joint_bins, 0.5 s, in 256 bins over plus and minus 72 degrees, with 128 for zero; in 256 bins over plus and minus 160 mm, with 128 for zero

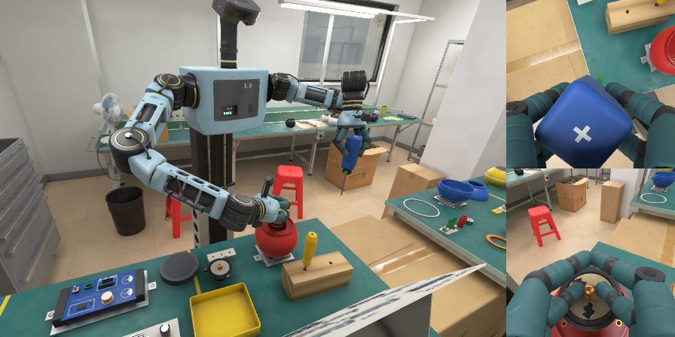R joints 60 43 -82 79 142 -66 -8, 453 -56 196, -27 88 -39, 96 30 0, 0, tips 19 -5 131, 19 8 131, -19 12 132, -19 -14 131. L joints 69 53 -54 114 77 -98 113, 489 200 331, 26 -12 -96, -50 -86 -3, 30, tips 20 21 129, 19 -25 131, -19 -15 129, -19 12 127. Torso joints 914. Base. Camera 897 -499 614, -72 54 -43, 58 81 4

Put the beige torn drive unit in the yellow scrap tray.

115 157 138 138 139 150 127 0 128 128 128 128 129 129 128 128 128 128 128 128 128 128 128 128 128 128 128 34 128 128 128 128 128 128 128 128 128 128 128 128 128 128 128 128
